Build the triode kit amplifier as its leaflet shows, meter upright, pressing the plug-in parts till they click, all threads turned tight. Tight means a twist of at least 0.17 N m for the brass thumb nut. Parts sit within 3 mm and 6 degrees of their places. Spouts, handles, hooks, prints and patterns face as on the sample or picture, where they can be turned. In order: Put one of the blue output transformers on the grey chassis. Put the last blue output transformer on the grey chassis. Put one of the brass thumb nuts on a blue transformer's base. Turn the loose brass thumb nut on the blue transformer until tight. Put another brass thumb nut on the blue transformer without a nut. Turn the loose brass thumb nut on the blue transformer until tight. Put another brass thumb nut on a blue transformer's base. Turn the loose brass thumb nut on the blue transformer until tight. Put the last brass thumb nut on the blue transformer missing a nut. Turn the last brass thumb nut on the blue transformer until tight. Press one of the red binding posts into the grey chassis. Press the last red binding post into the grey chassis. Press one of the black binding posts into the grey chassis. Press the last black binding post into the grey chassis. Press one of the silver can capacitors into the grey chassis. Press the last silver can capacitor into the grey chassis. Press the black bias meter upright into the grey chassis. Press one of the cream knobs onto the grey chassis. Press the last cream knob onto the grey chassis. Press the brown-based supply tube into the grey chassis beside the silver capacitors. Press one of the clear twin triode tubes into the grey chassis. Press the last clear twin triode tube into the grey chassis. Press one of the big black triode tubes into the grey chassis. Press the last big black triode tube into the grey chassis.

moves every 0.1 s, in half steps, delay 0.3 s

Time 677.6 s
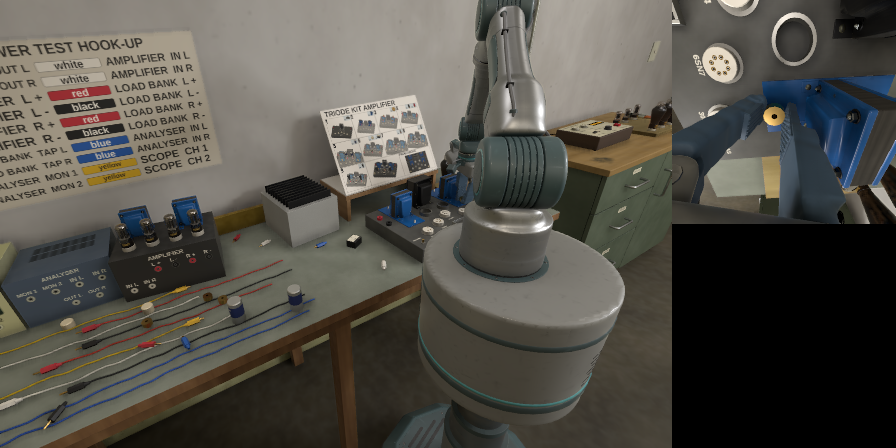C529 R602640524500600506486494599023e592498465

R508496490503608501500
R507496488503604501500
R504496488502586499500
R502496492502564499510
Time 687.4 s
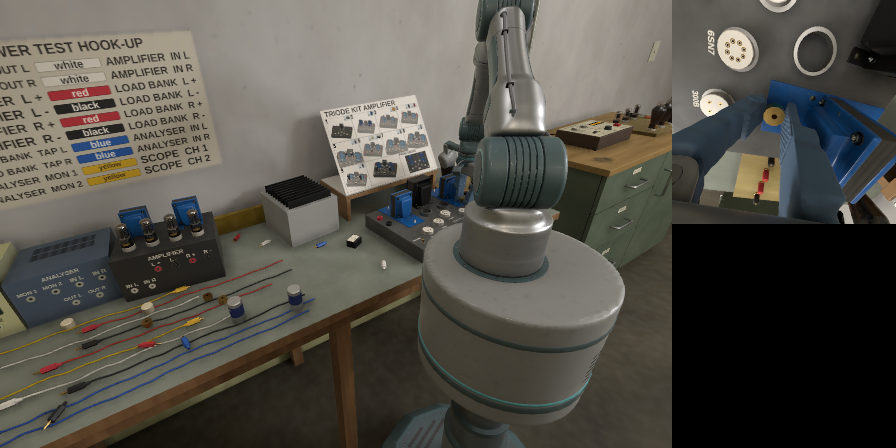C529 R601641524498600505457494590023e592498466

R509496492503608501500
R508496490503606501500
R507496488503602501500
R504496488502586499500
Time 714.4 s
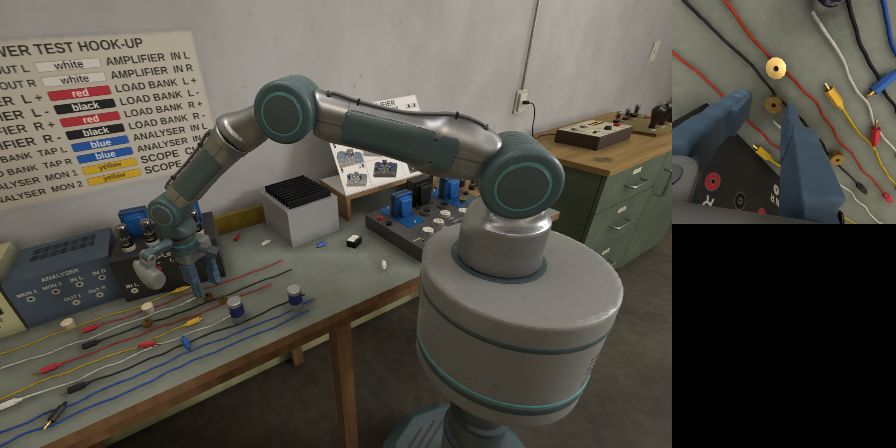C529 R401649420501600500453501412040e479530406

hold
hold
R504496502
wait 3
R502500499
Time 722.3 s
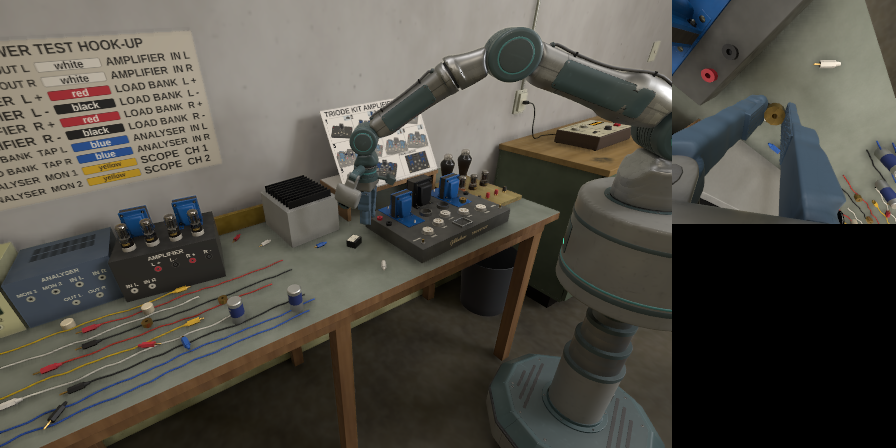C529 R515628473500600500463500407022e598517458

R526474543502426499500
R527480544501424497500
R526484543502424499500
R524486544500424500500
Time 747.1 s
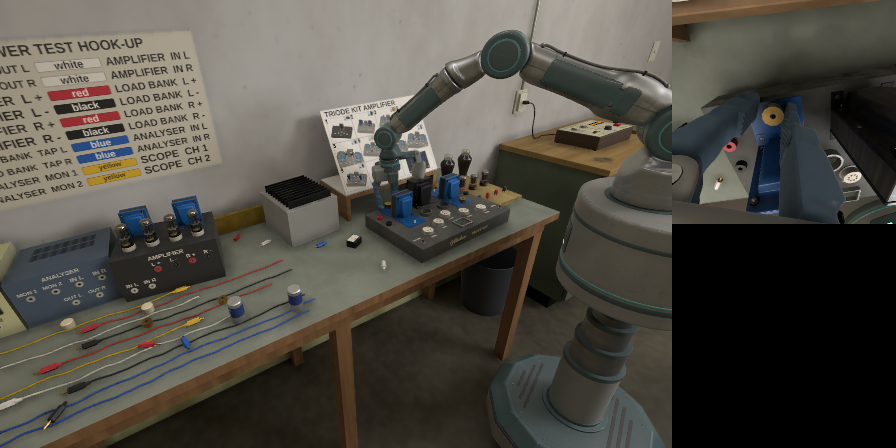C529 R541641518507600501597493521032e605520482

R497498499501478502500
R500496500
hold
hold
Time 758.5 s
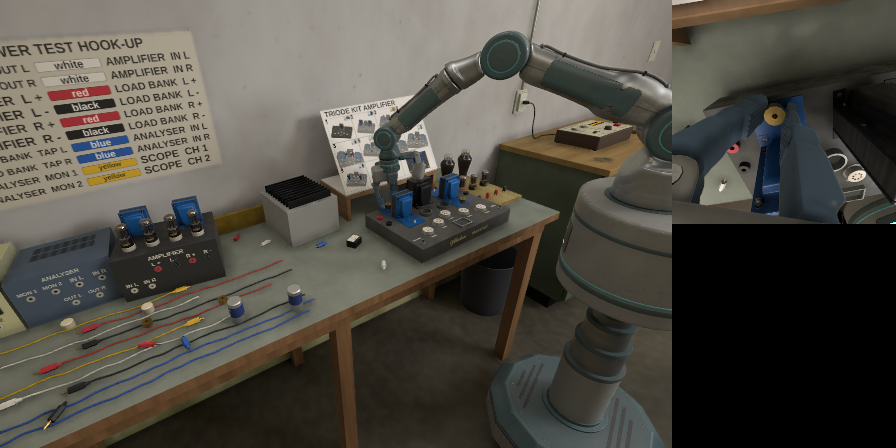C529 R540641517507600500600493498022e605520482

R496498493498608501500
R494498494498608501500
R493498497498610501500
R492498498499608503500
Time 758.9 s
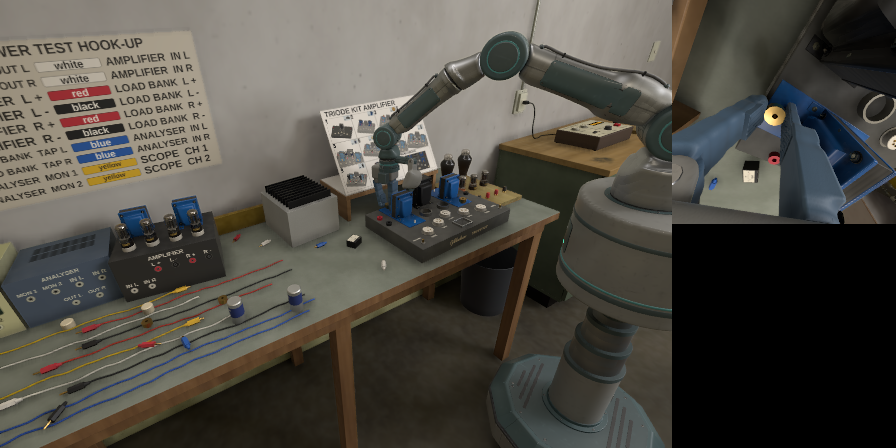C529 R539641515505600495560493421022e605521483

R493498500499608503500
R492498503498608501500
R493498504498608501500
R494498506499606503500
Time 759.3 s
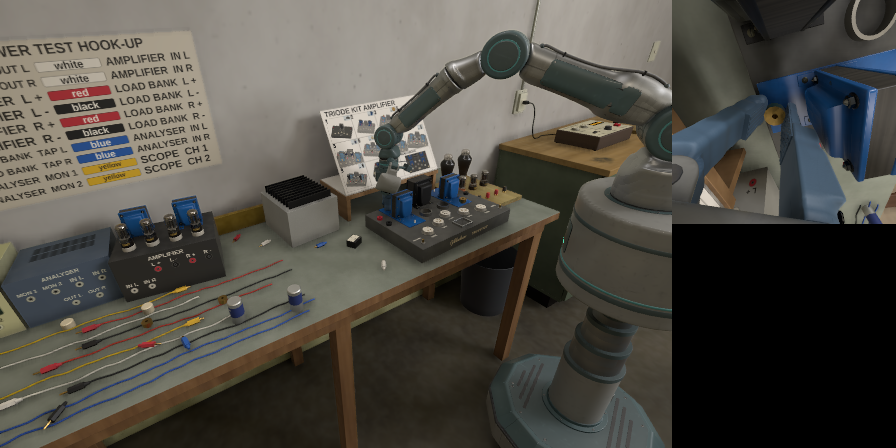C529 R537641514500600494495494400022e606520483

R496498508499604503500
R497498507499586503500
R501498504499564503500
R501498502499536503500
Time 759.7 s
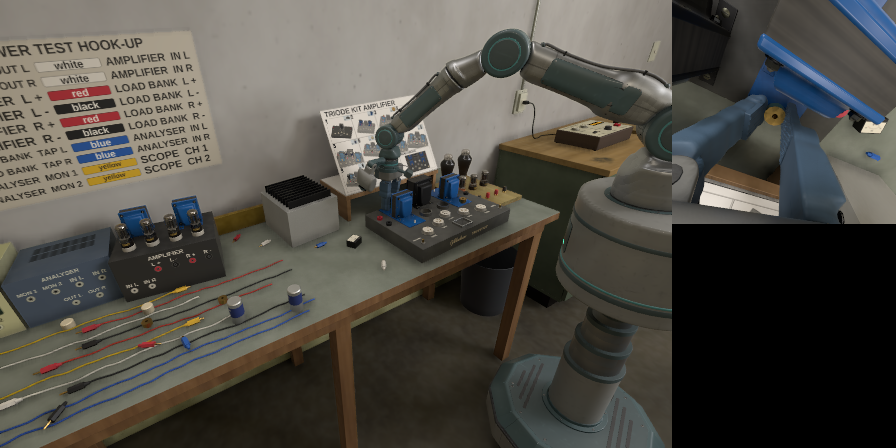C529 R535641516496600496425494434022e606519483

hold
hold
hold
R502498499499500503510
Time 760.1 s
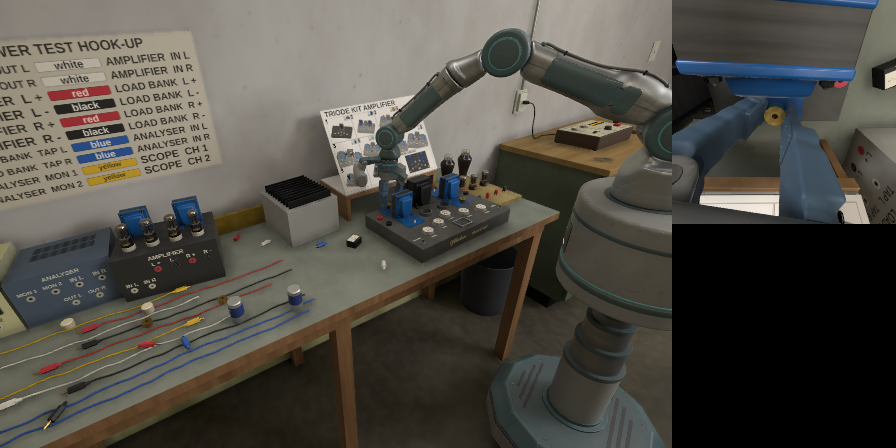C529 R535641517495600498405494469022e606519483

hold
hold
hold
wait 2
R503498498501488502500
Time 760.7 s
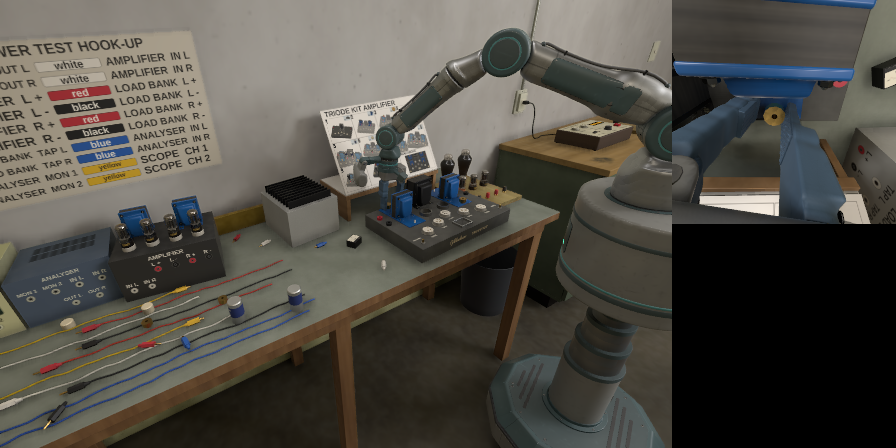C529 R534641517494600498405494469032e606519483

R501496494501466502500
R502496492500438500500
R506498491500414500500
R511498491500400500500
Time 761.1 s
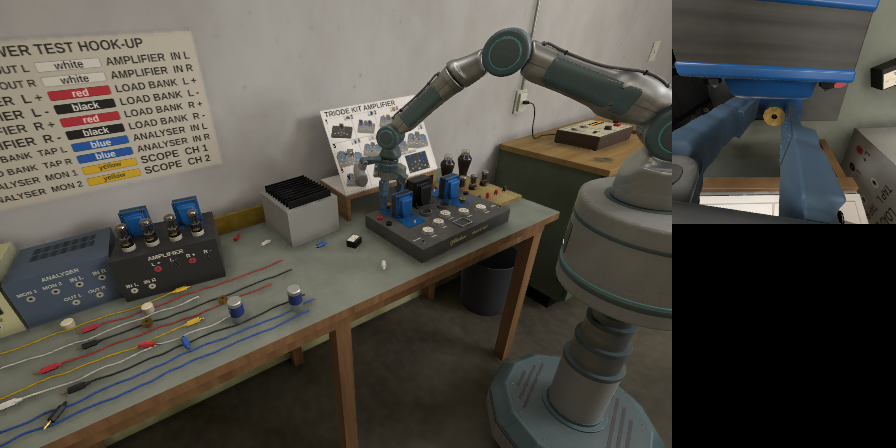C529 R534641516494600498406493466032e606519483

R516498492499396498500
R516498494502396499500
R515498497502396499500
R516498499500396500500
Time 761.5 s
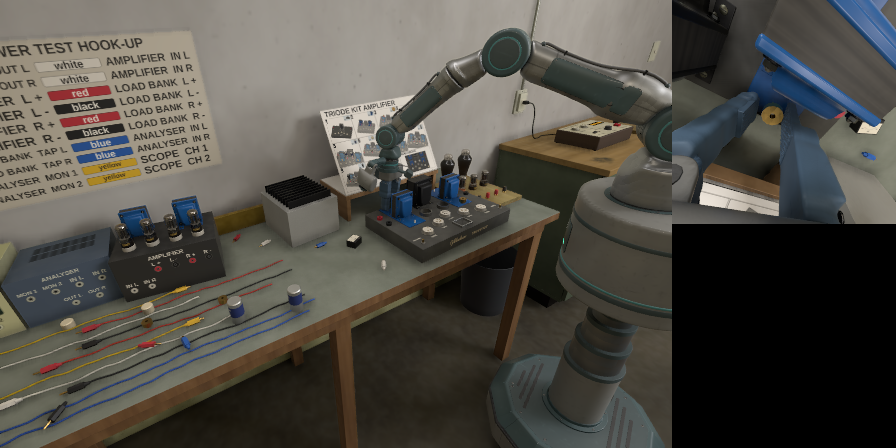C529 R535641514495600495441493420032e606519483

R516498502499396498500
R516498506502396499500
R514498507502396499500
R514498510500396500500
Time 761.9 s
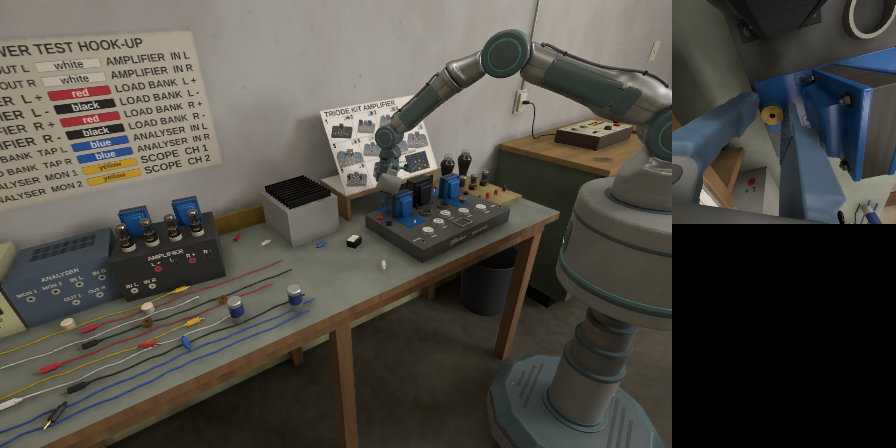C529 R538641514501600493523493403032e606520483

R509496511500396500500
R508498512502408499500
R501498509502426499500
R499498506502452499480
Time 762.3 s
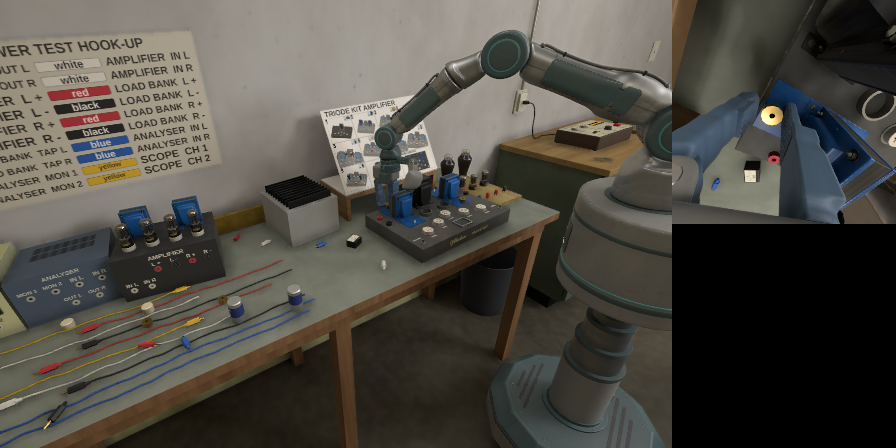C529 R540641515505600495579493439032e605520483

R499498503500480500500
hold
hold
hold
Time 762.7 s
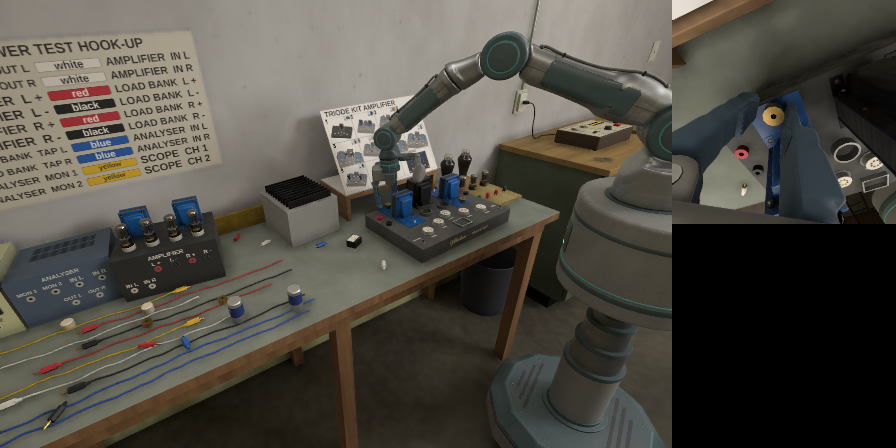C529 R541641517508600499599492490032e605521483

hold
R502498499501512502500
R501498497501532502500
R498498494500558500500
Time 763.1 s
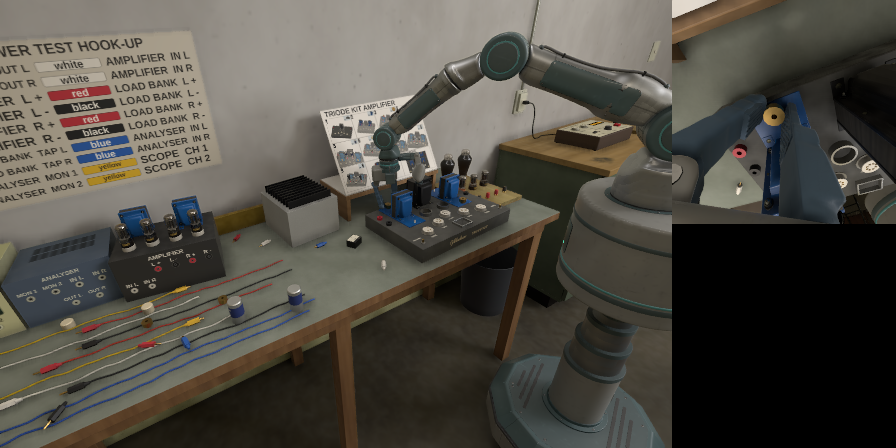C529 R541641517508600499599492492024e605521483

R497498492500580500500
R497498492500594500500
R494498492498598501500
R494498494499588503500
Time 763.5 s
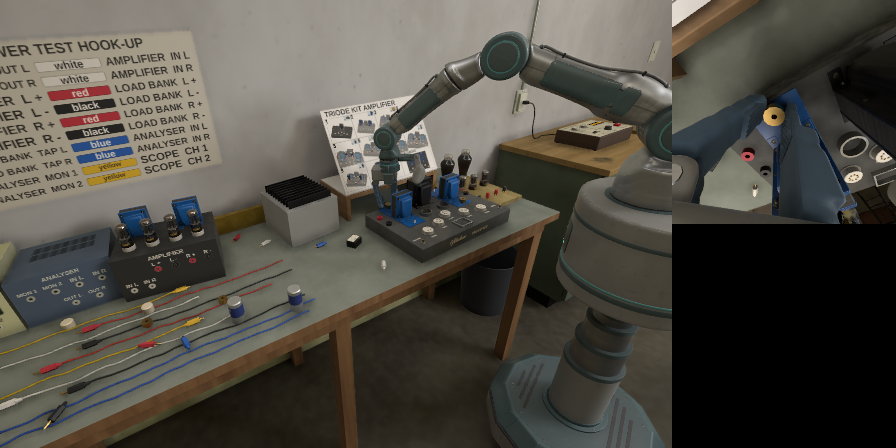C529 R540641517507600498595493470024e605521483

R495498496500570500500
R496498498500556500500
R496498498498546501500
R496498498498542501500
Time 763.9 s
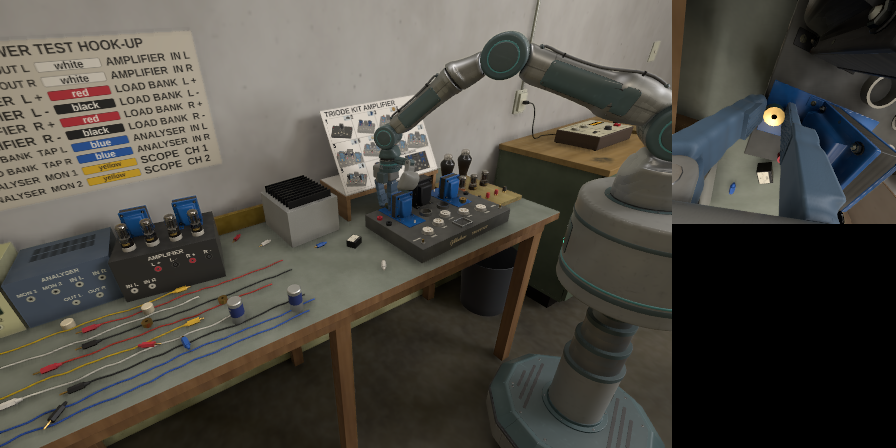C529 R539641515503600494551494414023e605520483

R497498499498542501500
R497498499498542501500
R497498499498540501500
R497498499498532501500
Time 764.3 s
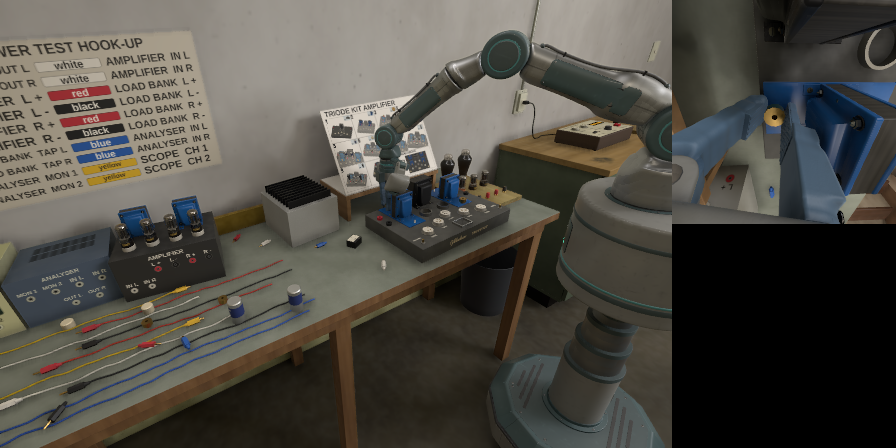C529 R538641515502600494526494404022e606520483

R500498500498520501500
R500498500
hold
hold
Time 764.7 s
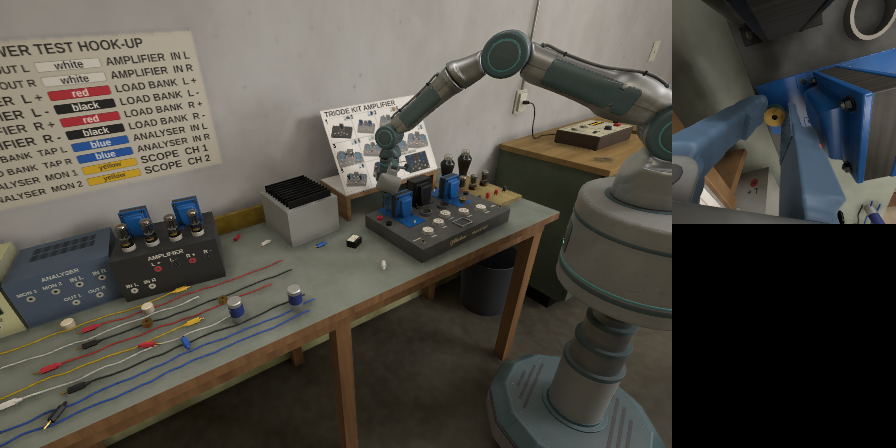C529 R538641514500600494501494400022e606520483

R500498500498504501511
hold
hold
hold
R503492501
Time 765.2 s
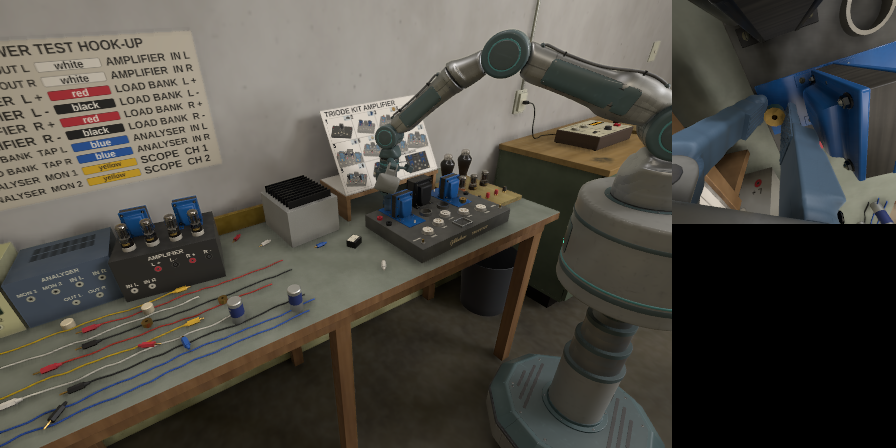C529 R538641514500600494498494400022e606520483

R502484499
R503466498
R503448498
R503432498
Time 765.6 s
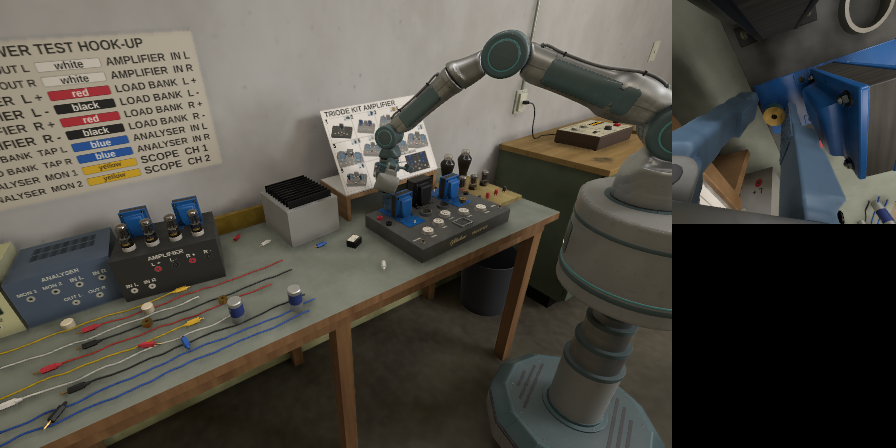C529 R537641514500600493497493400033e606520483

R503420498
R503416501
R503424501
R503444501
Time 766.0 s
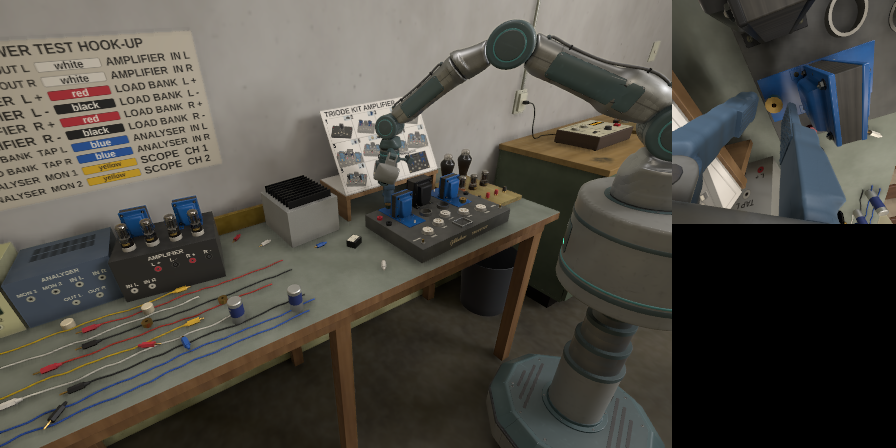C529 R537631514499600493497493400033e608514482

R503462501
R503478501
hold
hold
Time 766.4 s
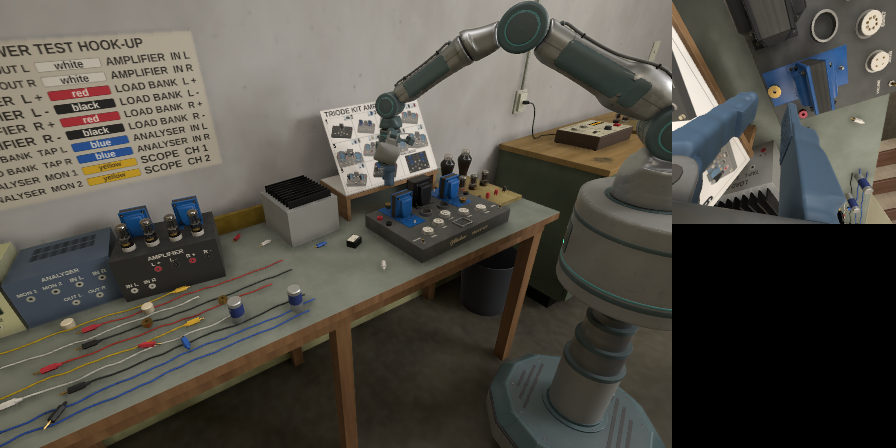C529 R537616514499600493497493400033e612506480

R502498499
hold
B500501500
B501506500
B503512500
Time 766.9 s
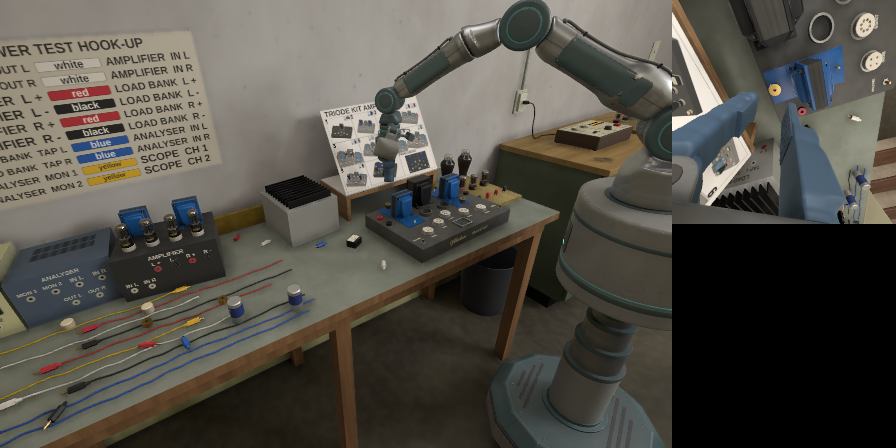C529 R537614514499600493497493400033e613505479

B504519500
B506525500
B507531500
B508537500
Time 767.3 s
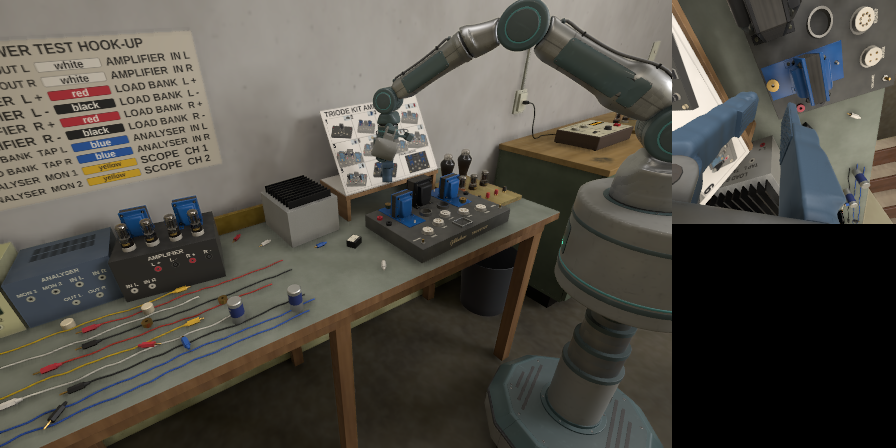C529 R535614512499600493497493400033e611505478

B509543500
B511548500
B512552500
B513557500
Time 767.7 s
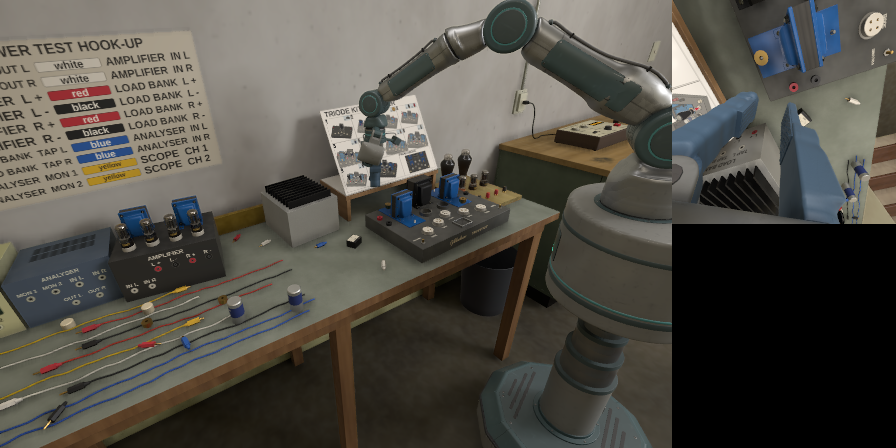C529 R523614504499600493497493400033e600505470

B514561500
B514564500
B515566501
B515569501
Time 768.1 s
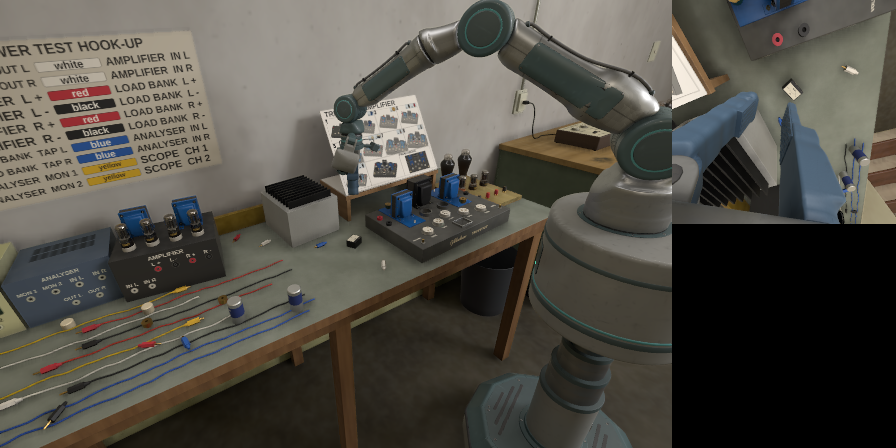C529 R503614490499600493497493400033e582505457

B516571500
B516572500
B516572500
B516572500
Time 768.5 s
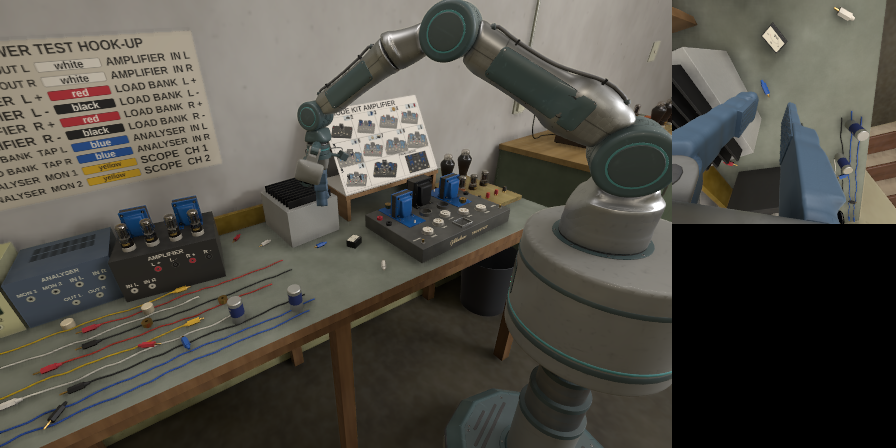C529 R479614472499600493497493400033e558505440

B516571500
B516570500
B515568500
B515566500
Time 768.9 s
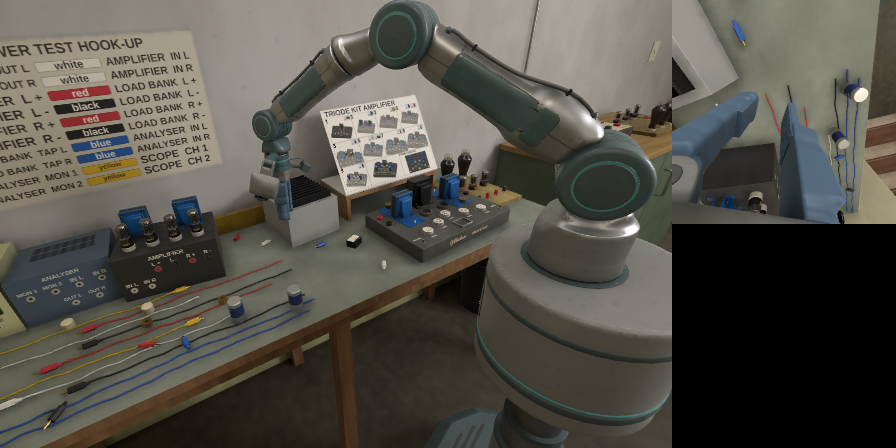C529 R453614454499600493497493400033e532505422

B514563500
B513559500
B512555501
B511551501
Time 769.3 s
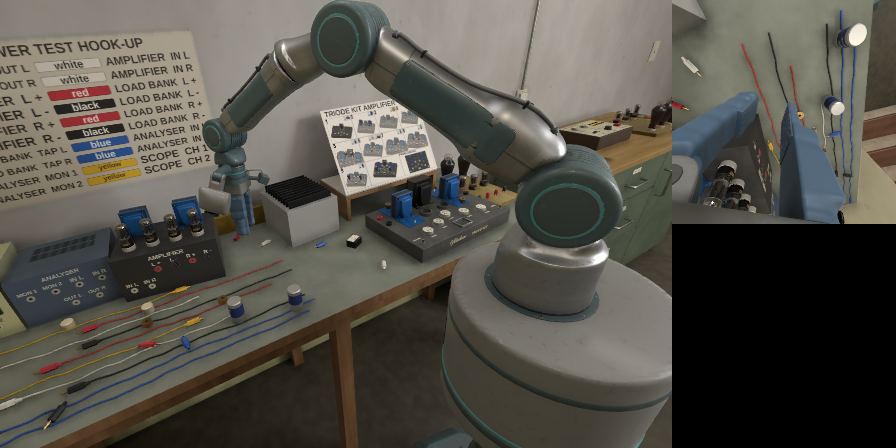C529 R426614435500600493497493400033e502505400

B510546500
B509540500
B508535500
B507529500
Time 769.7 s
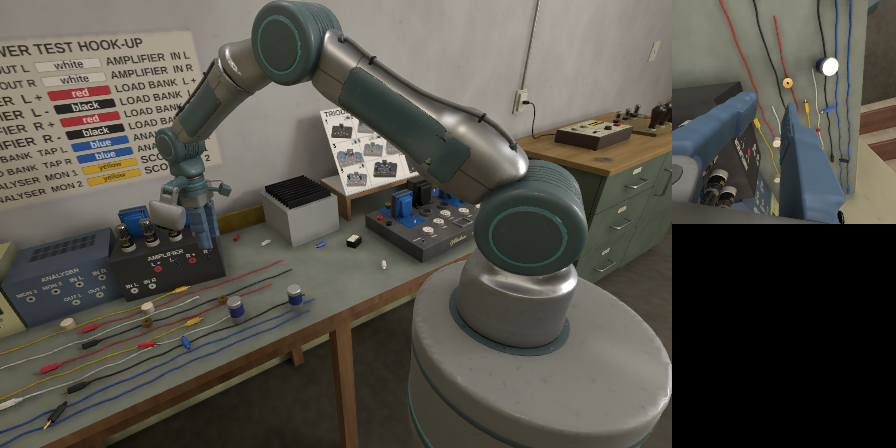C529 R409614422500600493497493400033e487505390

B505523500
B504516500
B502510500
hold
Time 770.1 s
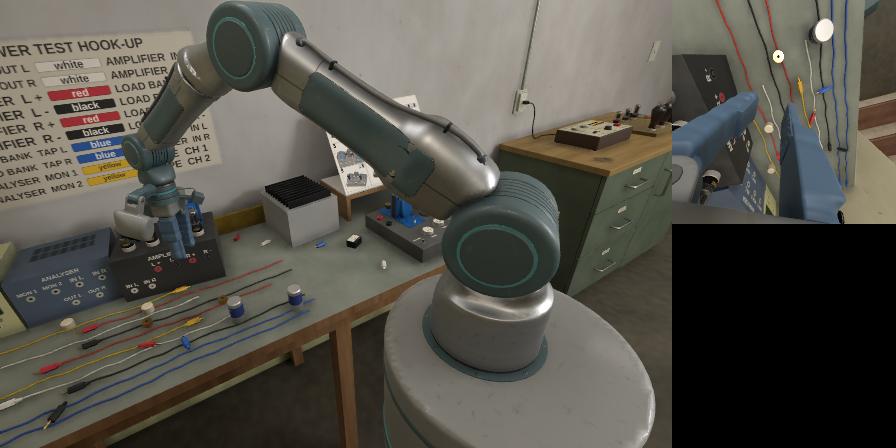C529 R398614414500600493497493400033e474505380

hold
hold
hold
hold
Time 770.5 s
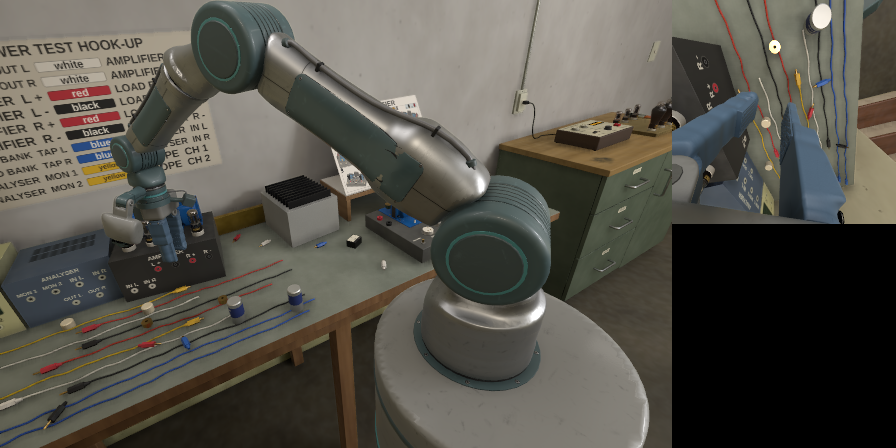C529 R395614412500600493497493400033e470505377

hold
hold
R495504496500506500500
R486512490500514500507
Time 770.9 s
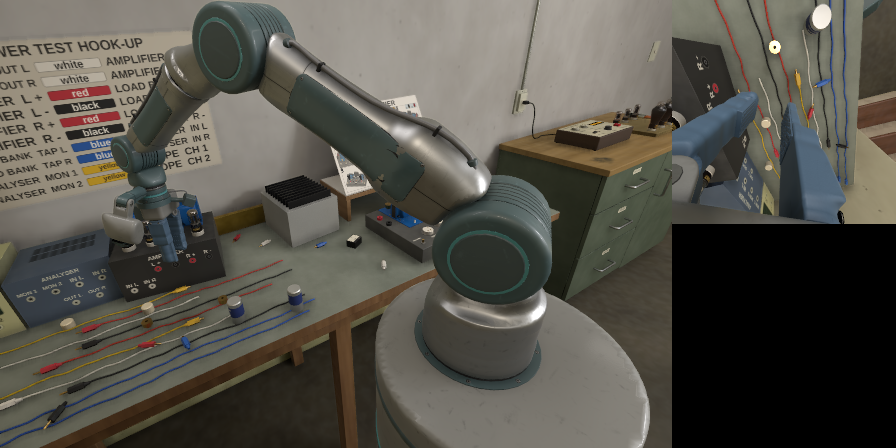C529 R395614412500600493497493400033e470505377

R471524481503524501500
R456532474504532499500
R445544464504542499500
R436554461504550499500
